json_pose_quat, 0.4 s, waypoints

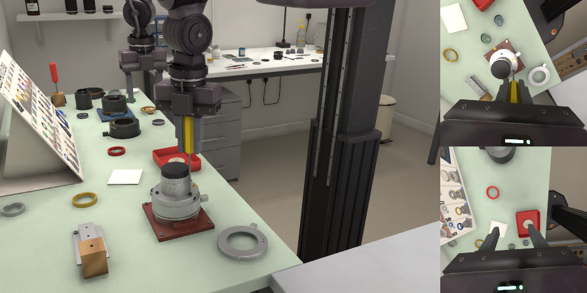R 387 -199 181, 0 0 -100, -100 1 0, 62. L 385 132 175, 0 0 -100, -78 62 0, 20. Base. Camera 611 774 471, -38 -84 -40, -91 41 1
{"right": {"position": [0.387, -0.199, 0.181], "rotation": [0.001, -0.704, 0.710, -0.002], "gripper": 0.062}, "left": {"position": [0.385, 0.132, 0.175], "rotation": [0.000, -0.435, 0.900, -0.002], "gripper": 0.020}, "base": [0.000, 0.000, 0.000]}

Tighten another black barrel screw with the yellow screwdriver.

{"right": {"position": [0.386, -0.199, 0.182], "rotation": [0.002, -0.704, 0.710, -0.003]}, "left": {"position": [0.387, 0.132, 0.180], "rotation": [0.000, -0.743, 0.670, 0.000], "gripper": 0.000}}
